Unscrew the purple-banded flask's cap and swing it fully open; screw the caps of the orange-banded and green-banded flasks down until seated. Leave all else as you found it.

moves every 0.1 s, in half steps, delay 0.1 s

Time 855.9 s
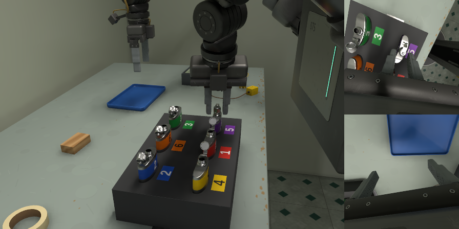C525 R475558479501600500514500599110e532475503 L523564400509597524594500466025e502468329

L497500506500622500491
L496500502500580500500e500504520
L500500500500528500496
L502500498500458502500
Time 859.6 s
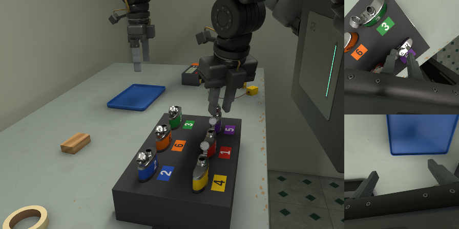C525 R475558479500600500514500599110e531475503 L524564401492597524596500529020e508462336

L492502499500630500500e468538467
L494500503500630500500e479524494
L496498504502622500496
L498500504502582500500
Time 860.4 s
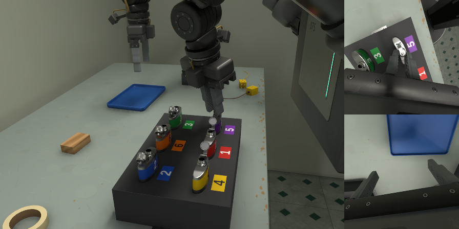C525 R475558479501600500514500599110e531475503 L522564401519597517568500427015e501470331

L508500497500374498500
L508500499498372498500
L508500499500380498510e544454555
L506500499500420498500e535466542
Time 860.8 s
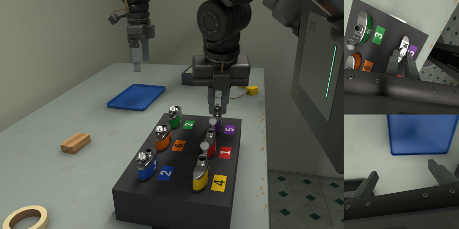C525 R475558479501600500514500599110e531475503 L524564401495597525599501516015e507463336

L502500500500474498506
L500502500500542498500
L494504499500596498500
L492504499500622498500e456546451
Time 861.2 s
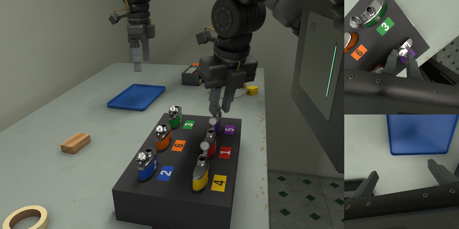C525 R475558479500600500514500599110e532475503 L524564401495597525598500519021e505465333

L494502501500628500500e471534471
L496500504500630500500
L498500504500622500495e492514517
L496500502500580500500
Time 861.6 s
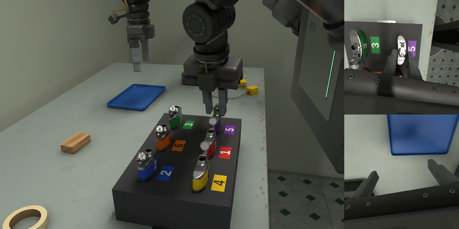C525 R475558479500600500514500599110e531475503 L523565401514597521584500445021e501470330

L498500500502530500491
L502500498502470502500
L504500498500428502500
L504498498500408500494e507488487
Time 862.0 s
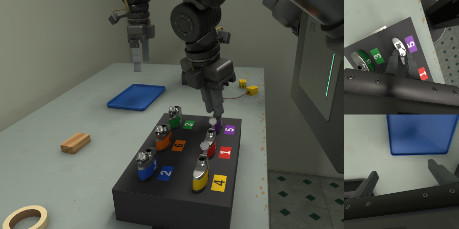C525 R475558479501600500514500599110e532475503 L522565401520597517566500425016e500471331

L504498498500410498500
L504496498500440498500
L502494498
L502494500500496500500
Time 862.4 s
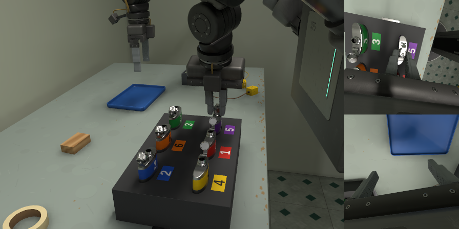C525 R475558479500600500514500599110e531475503 L523565401507597525596500472015e502469330

hold
hold
hold
hold
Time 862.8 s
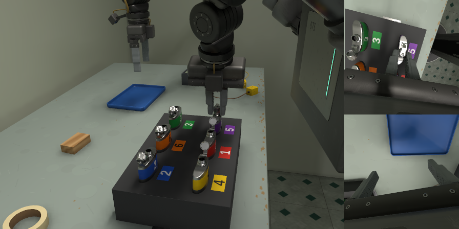C525 R475558479501600500514500599110e531475503 L523565401507597525596500473015e502468330

L500494498500498500510
L500494498500504500505
L500494498500536500500
L498498498500572498500e491512493
L496502500500592498500
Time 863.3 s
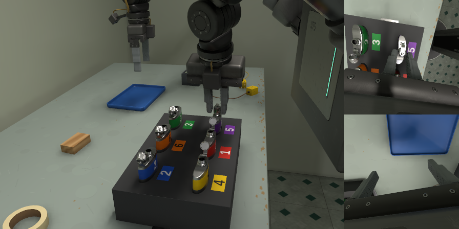C525 R475557479500600500514500599110e531475503 L523564401510597524591500459020e502468329

L494502503500590500496
L498500504500562500500
L502500502500520500495
L502500498500456500500e503496488
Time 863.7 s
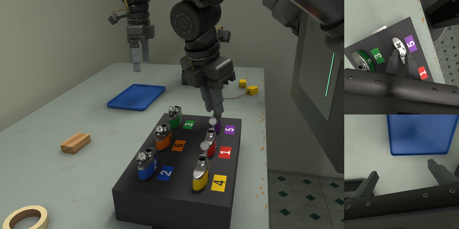C525 R475558479501600500514500599110e531475503 L522564401521597515560499420015e500471332

L506500495500404502500
L506500495500376500500
L506500497500380500500e519476508
L504500500500420500510
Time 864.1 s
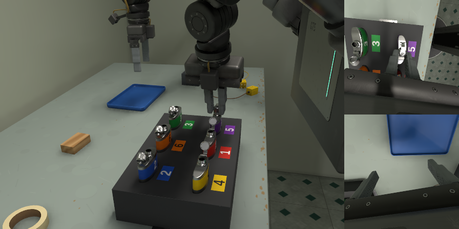C525 R475558479501600500514500599110e531475503 L523564401508597525596500471015e501469329

L504500500500474500505
L500502500500542500500
L494504501500594500500e481526488
L492504503500622500500
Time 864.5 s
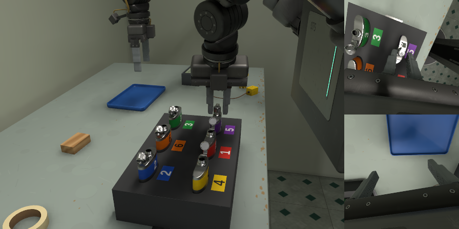C525 R475558479500600500514500599110e532475503 L523564401506597525597500475020e503468330

L494502505500620500496
L498500504500582500500e498504520
L500500502500530500496
L502500498500470500500
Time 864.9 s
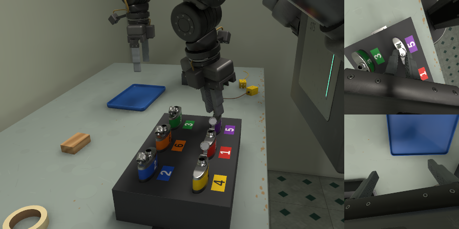C525 R475558479501600500514500599110e532475503 L522565401521597515560500420016e500471332

L504500496500428500494
L504498496500408500500e506490483
L504498498500410500500
L504496500500440500500
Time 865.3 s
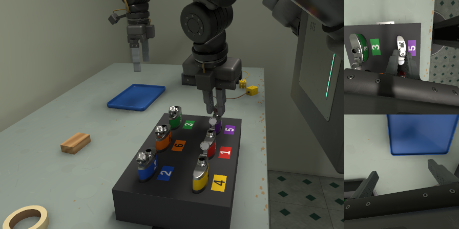C525 R475558479501600500514500599110e532475503 L523564401511597523590500456015e500471329

L502496500
hold
L500498498500500500500
hold
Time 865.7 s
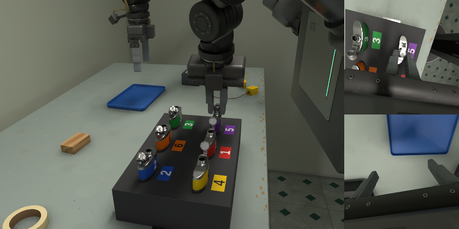C525 R475558479501600500514500599110e532475503 L523564401507597525596500473015e502469329

hold
L502498500500500500490
L502498502
L503496506
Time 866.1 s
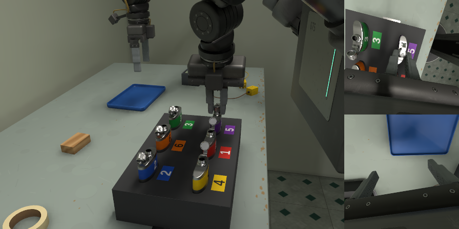C525 R475558479501600500514500599110e532475503 L523564401507597525596500474015e502469330

L503496510
L504496514
L504494516
L506494519
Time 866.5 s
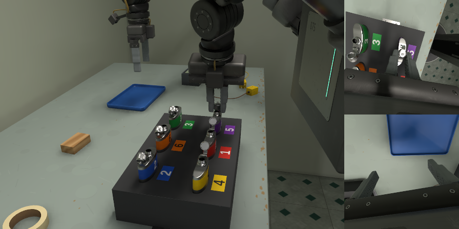C525 R475558479501600500514500599110e532475503 L524563402507597524596500474015e502468331

L507498525
L507502527
L507508525502500500509
L506516521
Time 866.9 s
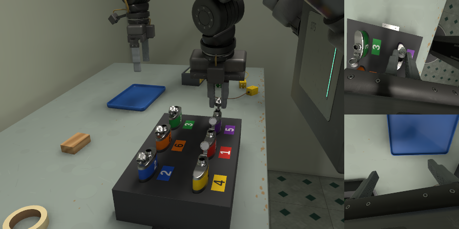C525 R475557479500600500514500599110e531475503 L525563406506597525596500474016e503468335

L506518515
L503512508494500501500e507496527
L500504502490500503511
L500500500490500503500
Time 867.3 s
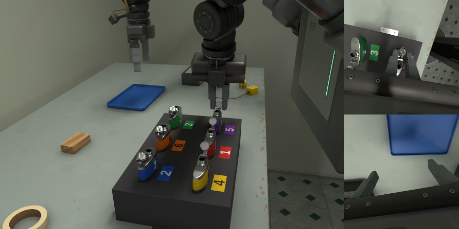C525 R475558479501600500514500599110e532475503 L525565409506597523596500474023e503469339

hold
L500498500
hold
hold
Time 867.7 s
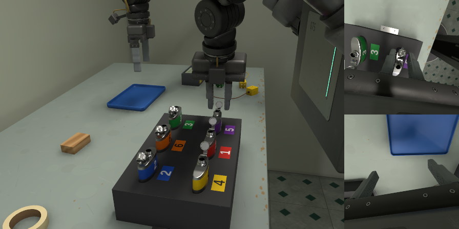C525 R475558479501600500514500599110e532475503 L525565409505598520596500474027e504467342

hold
L500480496
L495462489
L477450474496500500500
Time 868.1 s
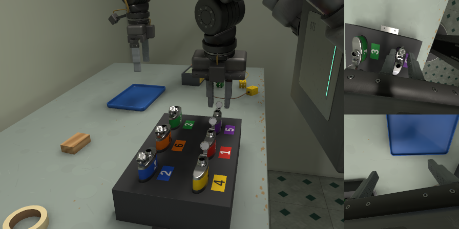C525 R475558479501600500514500599110e531475503 L525563409505598520596500474027e505467342

L459454458490500501500
L440470446484500504500
L429488438482500504500e513484468
L422498432481500506500
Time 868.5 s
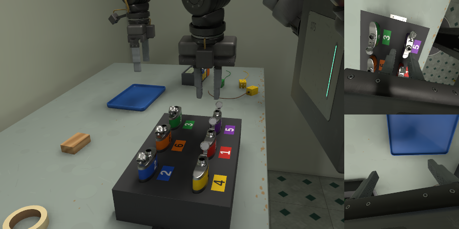C525 R475558479500600500514500599110e531475503 L516555400504599513596500473027e508462333

L422500430481500506500
L424500432481500506500
L424504434481500506500
L433514441482500504500
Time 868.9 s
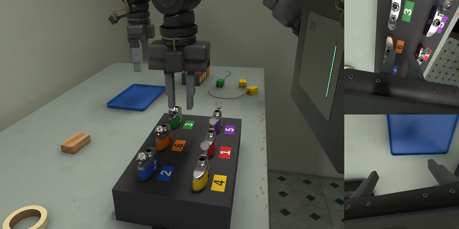C525 R475558479500600500514500599110e532475503 L501555387500600500596500473027e509460328

L448524453484500504500e495506509
L471532473e491510511
L489534489
L498530496
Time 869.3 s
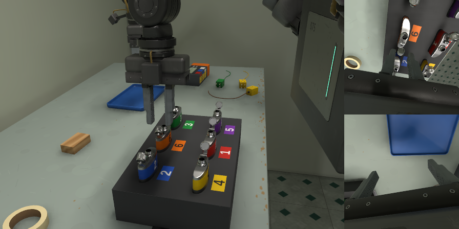C525 R475558479501600500514500599110e532475503 L492560379498600492596499473027e508462329

L500522498
L502512500
hold
hold
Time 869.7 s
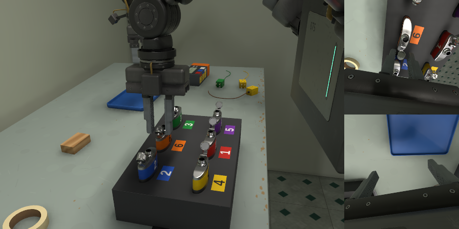C525 R475558479501600500514500599110e532475503 L492564378498600492596500474027e505464329

hold
hold
L500500500500500500488
hold
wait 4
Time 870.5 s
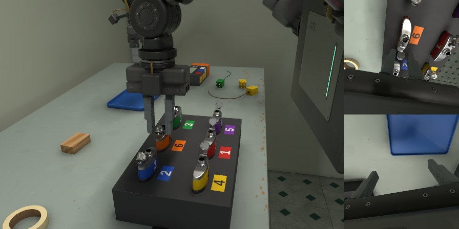C525 R475558479501600500514500599110e532475503 L492564378498600492596500474016e505464330

L500498502
L501492508
L502490514
L504492518
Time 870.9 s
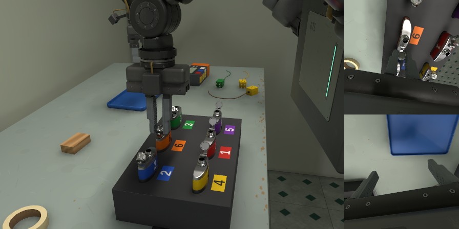C525 R475558479501600500514500599110e532475503 L492563379498600492596500474016e506464330

L506496521
L506500521
L506506519
L504510516
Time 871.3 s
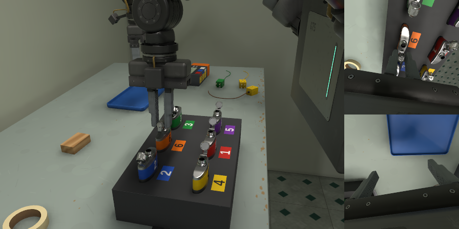C525 R475558479500600500514500599110e531475503 L493562383498600491596500474016e506464334

L503510512494500503500
L501510506481500506500
L503510508475500507500
L504508516477500507500
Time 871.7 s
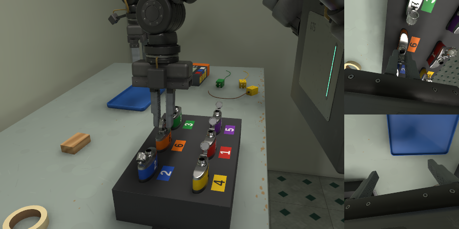C525 R475558479501600500514500599110e531475503 L493564385496599486596500474016e507464340

L506506513487526506494e524492556
L505502507494574503500e529478523
L506500501498612500500e525470491
L506500499500626500500
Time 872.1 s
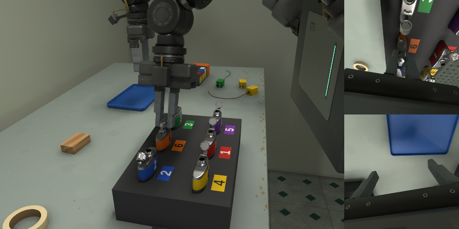C525 R475558479501600500514500599110e531475503 L494565387488597477589500454016e511463351

L506500499500604500510
L506500499500556498500
L502496502500492498500e504496504
L498492502500428500500e505504528
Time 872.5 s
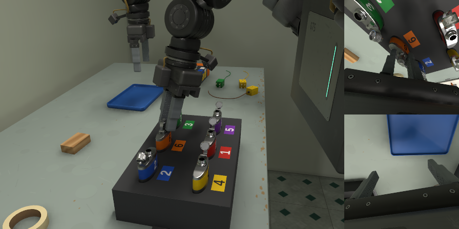C525 R475558479501600500514500599110e532475503 L495565387476597490541500409025e513459346

L496490504500388500500e496516537
L496494504500372500500e483528530
L494498503500372500500
L494502501500372498495
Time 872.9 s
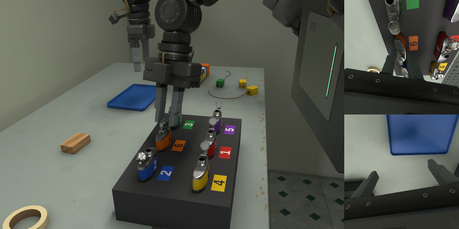C525 R475558479500600500514500599110e532475503 L494564388487597478587500451025e512461351

L494502499500372498500e462540488
L494500499500370500500
L496500496498398500496
L498500498500444500500
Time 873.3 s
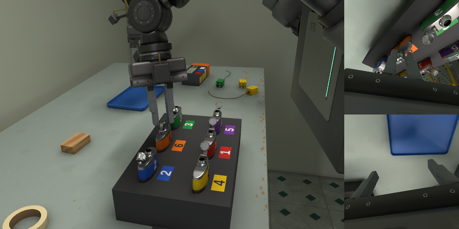C525 R475558479500600500514500599110e532475503 L493564388510597476593500537020e505469349

L502500500500510500495
L504500502500572502500
L506500501500612502495e542460535
L508500501500628500504
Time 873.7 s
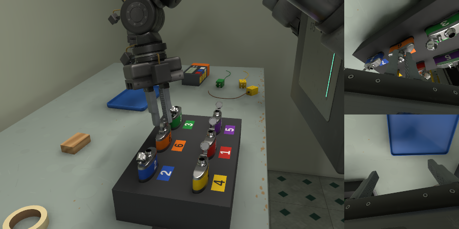C525 R475558479501600500514500599110e532475503 L493564388511597477591500541015e504470348

L508500499500630498500
L508500497500630498500e534460496
L506500497500628498500
L506500495498628500500
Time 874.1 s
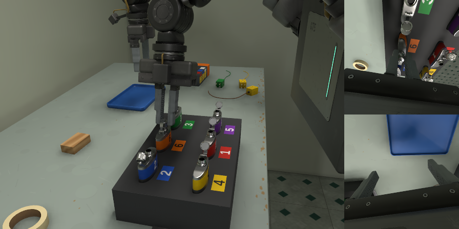C525 R475558479501600500514500599110e531475503 L494564388488597477589501455015e512462351

L504498496498602500510
L504498498500556498500
L500498500500492498505e502498504
L498500504500428498500e502510532
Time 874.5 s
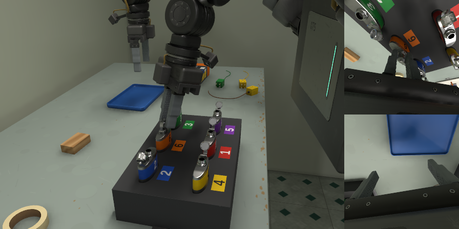C525 R475558479501600500514500599110e531475503 L495564387476597490540500408025e514458345

L497500506500386500500
L494500505500372500500
L494500501500370500500
L494500499500372498500e468538506
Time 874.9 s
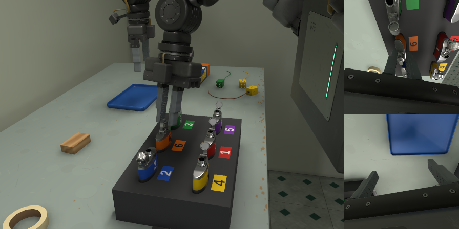C525 R475558479500600500514500599110e532475503 L494564388490597477592500461020e511463351

L494500499500372500500
L494500499500372500500
L496502498500396500496
L498502498500442498500
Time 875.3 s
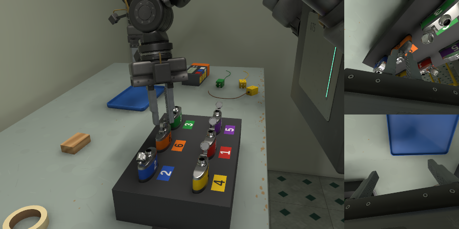C525 R475558479500600500514500599110e532475503 L493564388509597476593500536020e505469349

L502500500498508500492e507492509
L504498502500572500500e530470531
L506498501500614502494
L508500501500628500500
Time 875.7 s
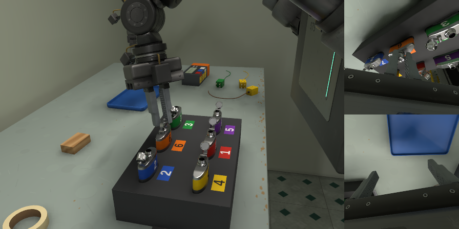C525 R475558479501600500514500599110e531475503 L493564388511597477591500541015e504470349

L508500499500630500500e542458513
L508500497498630500500
L506500497498630500500
L506500495498630498500
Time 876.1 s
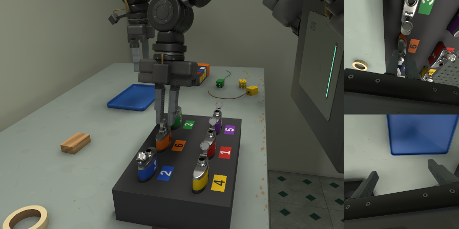C525 R475558479500600500514500599110e531475503 L494564388485596479584501445015e513460350

L504500496500604498510e510478463
L504500498500556498500
L500500500500492498506
L498500502500428498500
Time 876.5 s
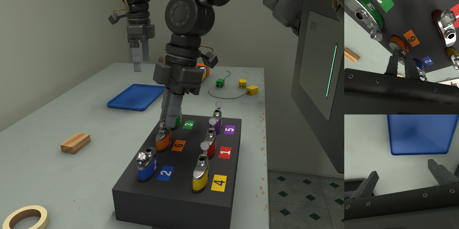C525 R475557479501600500514500599110e531475503 L495564387476597490540501408019e515457346

L494500505500386500500
L494500505498372500500e484530536
L494500503500372500500
L494500501500370500500
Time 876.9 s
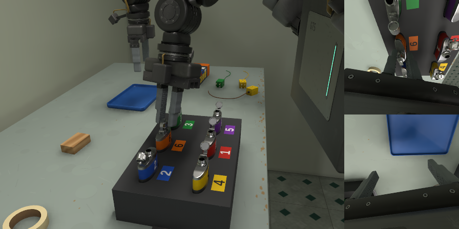C525 R475558479500600500514500599110e532475503 L494564388487597478587500450021e512461351

L494500499500370500500e462538488
L494500499500372500500
L496500498500398500495
L498500498500442500500
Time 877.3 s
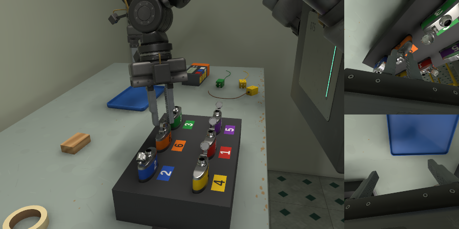C525 R475558479500600500514500599110e532475503 L493564388509597476593500536021e505469349

hold
L502500500500498500500
hold
hold
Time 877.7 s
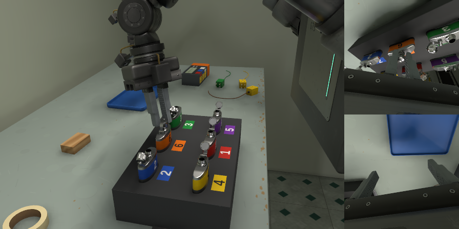C525 R475558479500600500514500599110e532475503 L493564388515597479581500559016e502472346

hold
hold
hold
L504500502500550500496
L506500501500600500500e538464536
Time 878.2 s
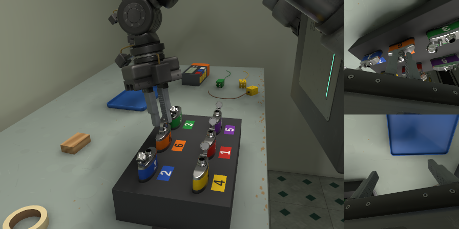C525 R475558479501600500514500599110e532475503 L493564388515597479582500557016e502472346

L508500501500626500500
L508500501500628500504
L508500499500628498500e537460504
L508500497500630498500e533462490
